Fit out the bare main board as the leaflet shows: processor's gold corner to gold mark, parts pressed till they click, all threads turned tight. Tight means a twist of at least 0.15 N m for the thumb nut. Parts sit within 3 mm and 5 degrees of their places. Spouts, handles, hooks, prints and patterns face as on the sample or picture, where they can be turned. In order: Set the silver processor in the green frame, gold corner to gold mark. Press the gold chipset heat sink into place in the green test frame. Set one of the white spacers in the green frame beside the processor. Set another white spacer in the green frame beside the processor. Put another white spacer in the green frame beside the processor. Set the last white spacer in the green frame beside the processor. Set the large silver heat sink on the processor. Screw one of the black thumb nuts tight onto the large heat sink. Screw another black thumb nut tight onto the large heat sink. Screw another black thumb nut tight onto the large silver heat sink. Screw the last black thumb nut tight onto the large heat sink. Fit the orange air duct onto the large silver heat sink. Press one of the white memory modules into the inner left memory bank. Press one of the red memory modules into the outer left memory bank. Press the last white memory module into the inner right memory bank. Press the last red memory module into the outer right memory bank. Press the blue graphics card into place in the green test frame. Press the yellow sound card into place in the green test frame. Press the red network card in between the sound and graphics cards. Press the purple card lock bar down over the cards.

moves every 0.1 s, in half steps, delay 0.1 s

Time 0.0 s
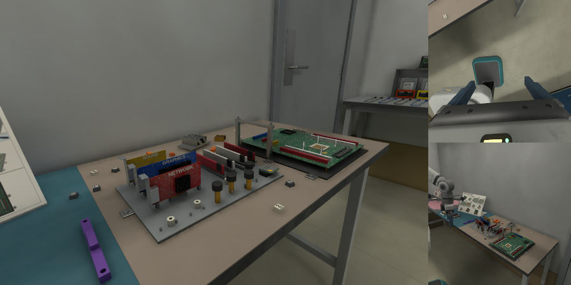C518 R614489304500600501594499533110e586392224

hold
R497500504
R493500509
R476500525
R457500546500498500500
R438500568500496500500
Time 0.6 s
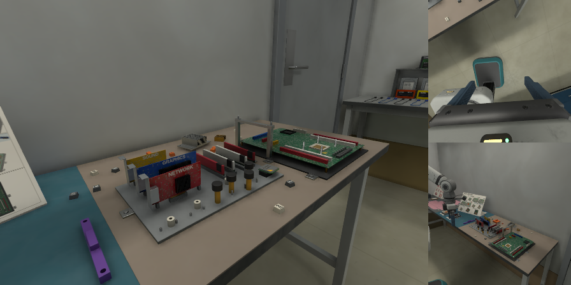C518 R610489307500600501594499533110e587392225

R423500586
R414500595500496500500
R410500596
R410502596500496502500
R412500597
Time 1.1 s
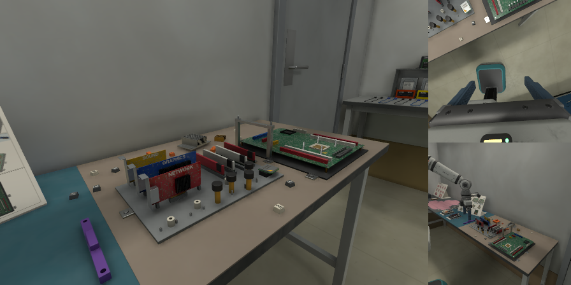C518 R591489329501600500593499536110e588393244

R411500599502496502500
R411500599502496500500
R411502599500496500500
R411502599500496502500
R412500597502496502500
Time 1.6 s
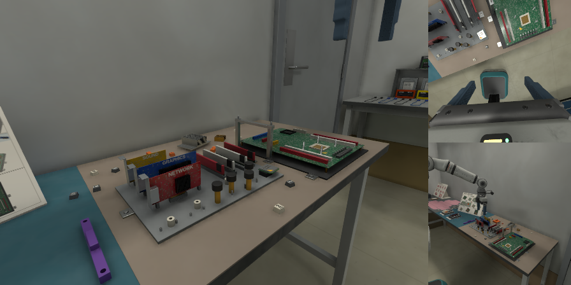C518 R565489357501600500592500540110e581401268

R412500595
R421500588502496500500
R433502577
R454500552
R476498527
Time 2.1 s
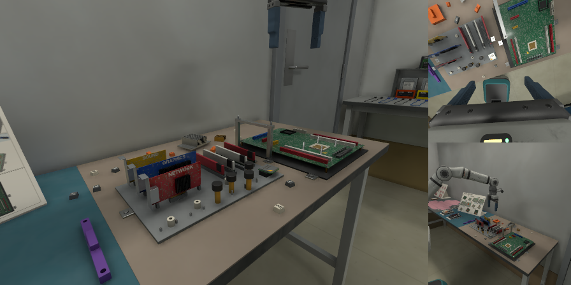C518 R545489379501600500591500542110e570416291

R490498511
hold
R500500502
hold
hold
R500506500
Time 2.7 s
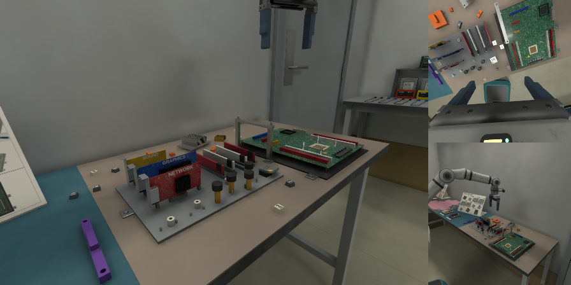C518 R542489383500600500591500542110e568420294

R498538498500504500500
R496572497500514500500
R493594495500536500500
R487600492500558500460
R481602491502580498460
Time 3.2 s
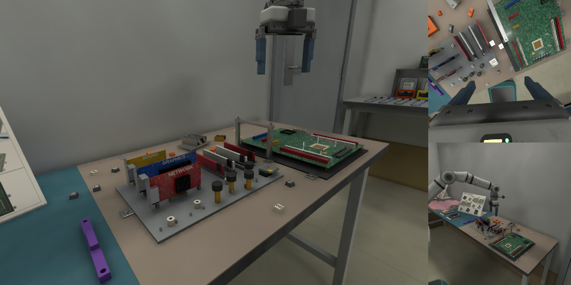C518 R541505382500600500597500524110e567422296

R477604489502594498460
R475602488502598498460
R479602489502594498460
R483602492502576498467
R487600492500554498500
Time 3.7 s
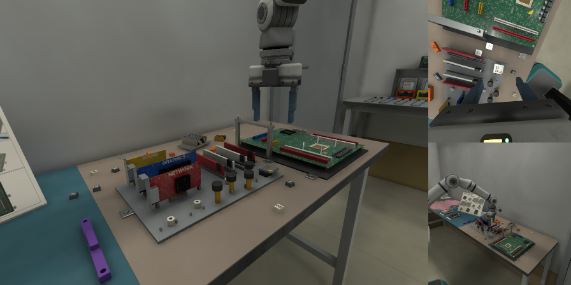C518 R535530380502600501587499450072e562430302

R493592495500530500500
R498578498502514500500
R500550500
R500524500500500500500
hold
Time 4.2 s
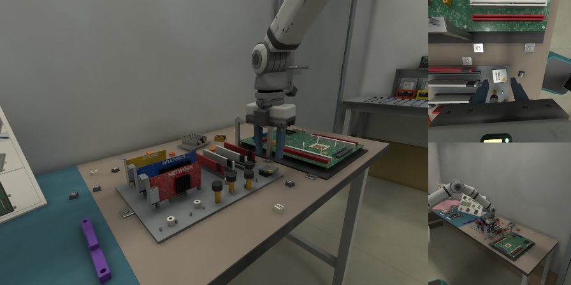C518 R533553379502600501570499428048e558440308

R502502498
hold
hold
hold
R500502500500500502500
R500506500
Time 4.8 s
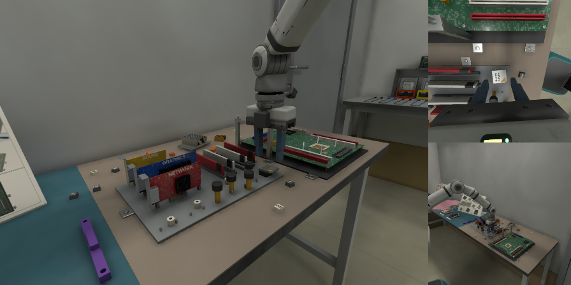C518 R534554379502600501570499429048e558441308

R502518500501500504500
R502528500
R502532500
R500530500500498502500
R500522498
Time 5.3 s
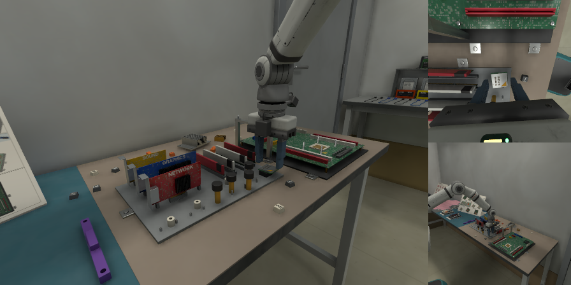C518 R534560379500600501570501429048e558443310

R500510498
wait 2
R500500500500500500486
hold
R500500500
hold
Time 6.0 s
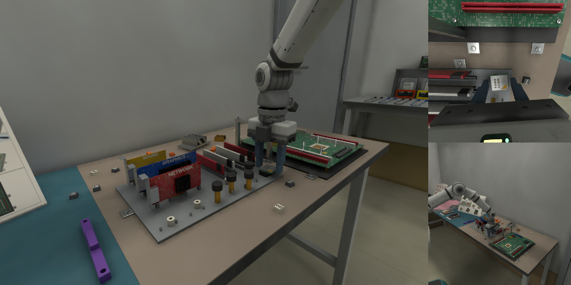C518 R534562379499600501571501429048e558445311

hold
hold
R500500500500500500494
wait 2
R502492500
R506480503
R516460512500502500500
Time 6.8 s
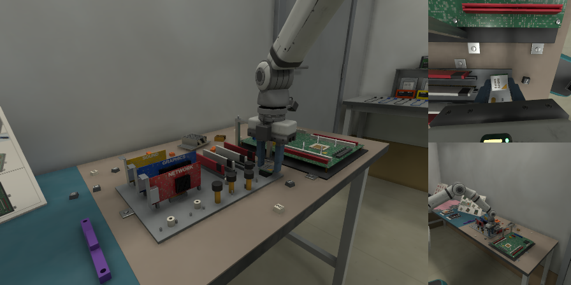C518 R534562379499600501571501429038e558445311

R533448523
R557456540500504500500
R577472553498504500500
R590488563498504500500
R595496568500506498500
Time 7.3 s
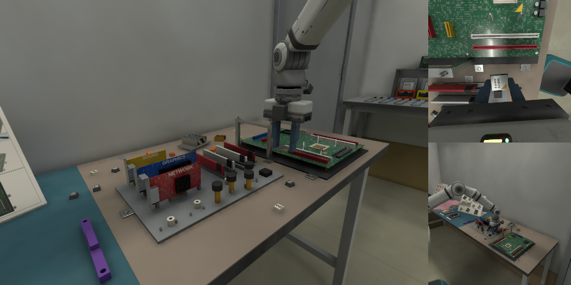C518 R548552389499600500568501427038e566443312

R597500568500506498500
R595500568500506498500
R594502566
R587506559500504500500
R566520546498504500500
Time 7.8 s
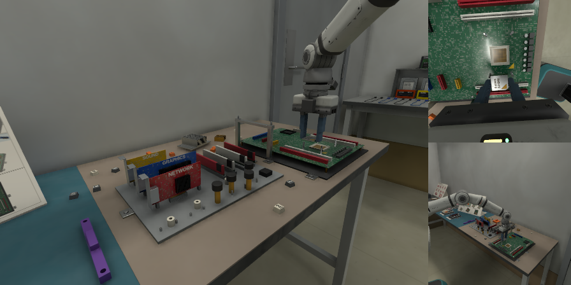C518 R574552407500600500565500424038e579456321

R546532533
R524532517
R511520506
R502508500
hold
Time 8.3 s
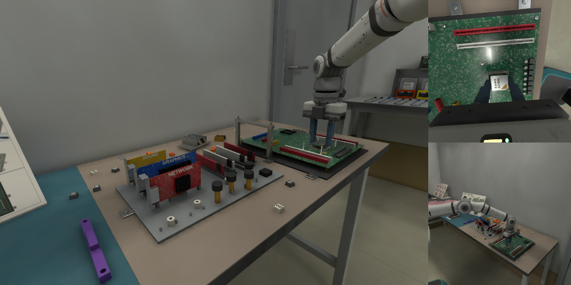C518 R583558413500600499564499423038e585471326

R498500500
hold
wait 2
R500500500502502500500
R500502502
R500504502502502500500
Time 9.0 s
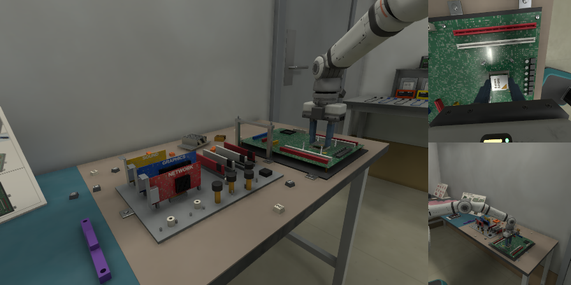C518 R582559413500600500563499423038e585471325

hold
R500504500
R500508498
R500508498
R500504500
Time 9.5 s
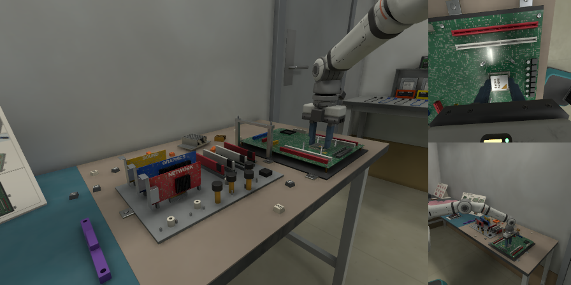C518 R582560413500600500563500422038e585471326

R500500500
hold
hold
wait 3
R500500500500500500510
R500500500500500500507
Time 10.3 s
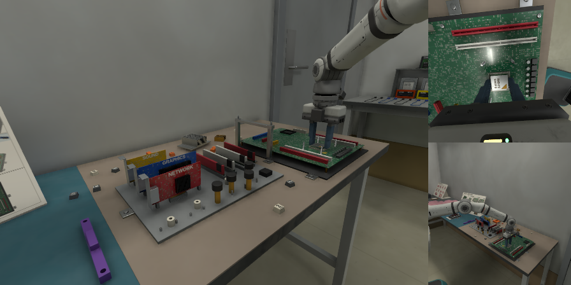C518 R582560413500600500563500422038e585471326

hold
hold
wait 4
R500490498
R500476498
R500446500
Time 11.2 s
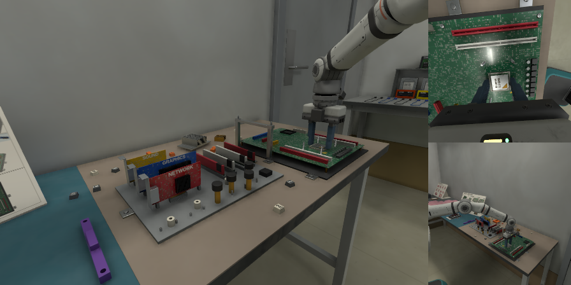C518 R582560413500600500563500422045e585471326

R500420500
R498400498
R497394492500498500503
R491396475
R487408462500498500500
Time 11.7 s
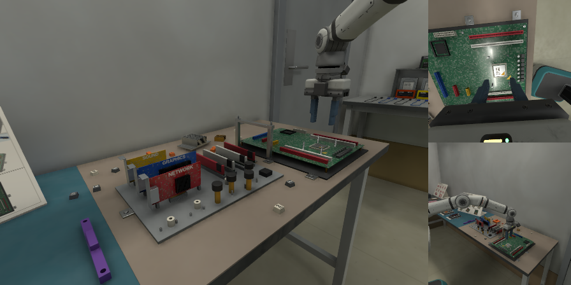C518 R582541413500600501563500422045e585458322

R488436470502498500500
R496466487
R500490498
hold
hold
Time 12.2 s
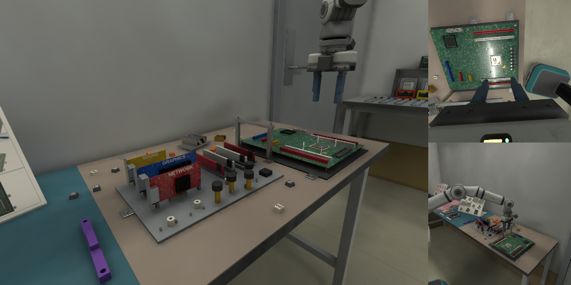C518 R580524407500600501564501423048e584444316

B502500501
R500500500 B507500504
B513500508
B520500514
B527501520
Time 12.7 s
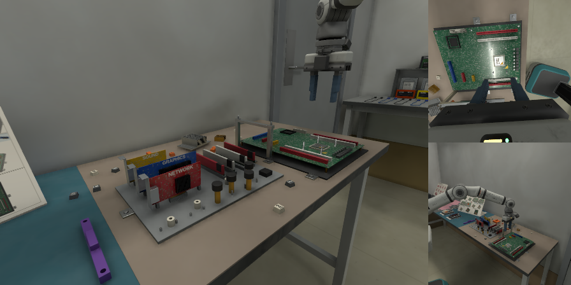C518 R579524409500600501564501423048e583445319

R498500500 B533502525
B538502528
R498500502 B541503529
B544504530
R498500500 B546505528
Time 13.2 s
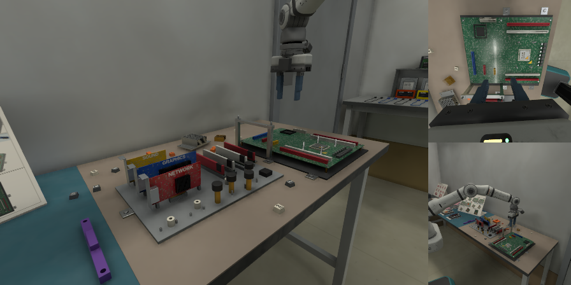C518 R555523427500600501571501429048e569445335

B545505526
B543506521
B540507513
R502500500 B537508507
B531508504
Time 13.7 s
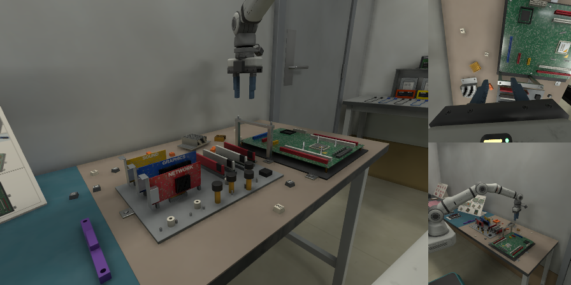C518 R526524442500600501578501437048e547445354

B525509501
B519510496
B512511491
hold
R503496496
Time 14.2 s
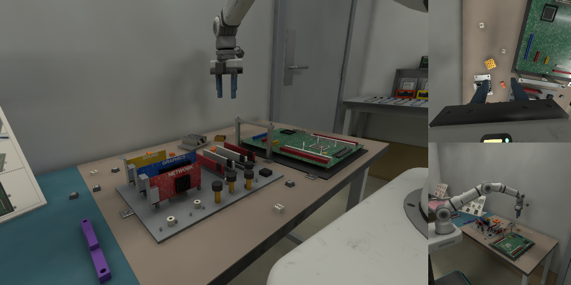C518 R511524452500600501581501441048e537445364

hold
hold
hold
hold
R496530501502496498500 B500500500
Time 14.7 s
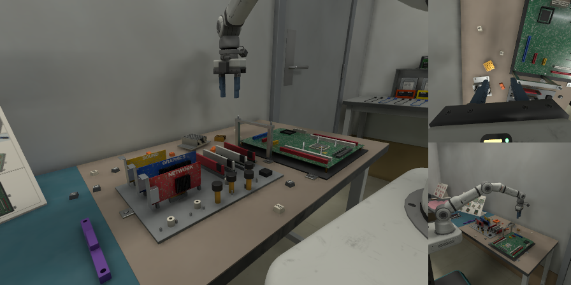C518 R513524452500600501580501440048e538444364

R489564507505488497500
R473584516507476495500
R464584523513464494500
R462584523515462494500
R467584520513468494500
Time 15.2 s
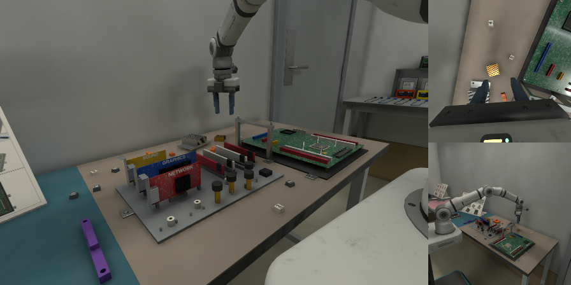C518 R508539456503600507589501454048e534452367

R478574513508480497500
R491556505504490499500
R500534502
R500516500
hold
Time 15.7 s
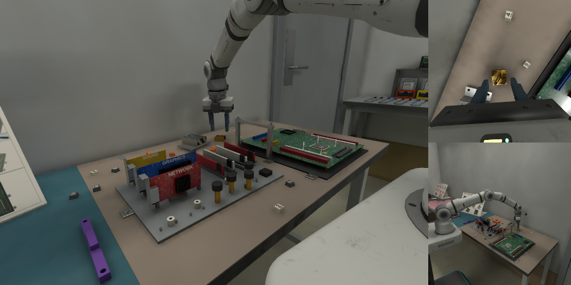C518 R504557459504599514595500470048e530462370

R500500498
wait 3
R500502500
R500506500
R500516502500502502500
R499524504
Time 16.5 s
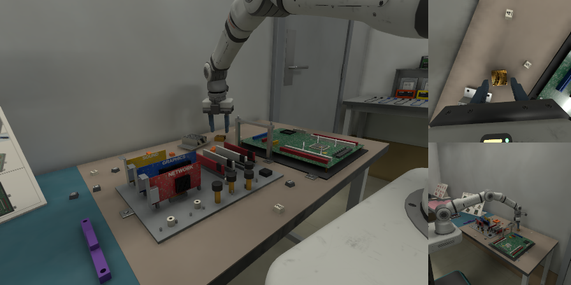C518 R503558459504599514595501470048e530463370

R499526504
R499524504
R502518502
R502510502
hold
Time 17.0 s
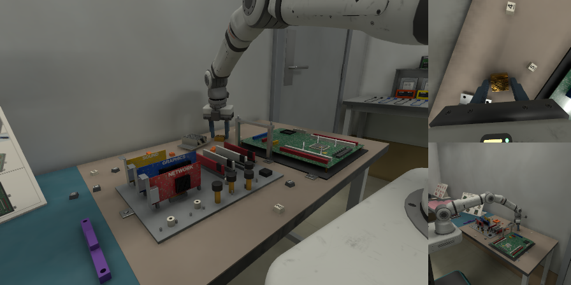C518 R503565460503599514595501469048e529468372

hold
R500498500500500500460
R500498500500500500460
R500500498500500500460
R500500498500500500461
hold
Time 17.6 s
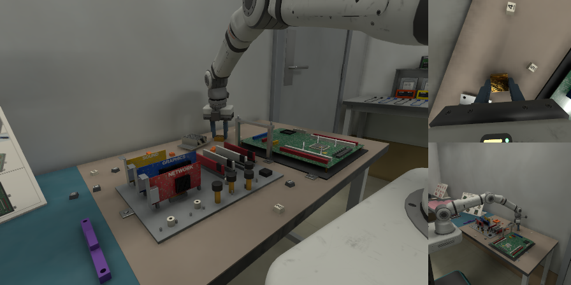C518 R503565460503599514595501469038e529469372

R500500500
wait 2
R502490500
R506478501500502500500
R524452499500506500500
R549434499500512500500
R581436499500520500500
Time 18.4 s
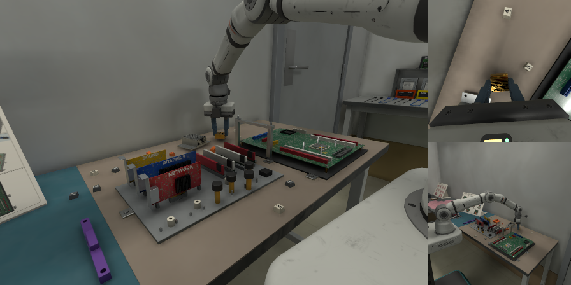C518 R506560460504599514594501467037e531465371

R605452499500524500500
R621474499500528500500
R629490500500530498500
R629500500498532498500
R630500498498532500500
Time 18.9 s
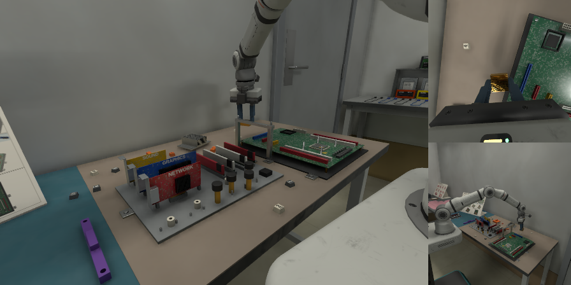C518 R534549459507599513584502446037e545451370

R628500498500530500500
R621502499500528498500
R599514500500524498500
R573526500500518500500
R541528498500510500500
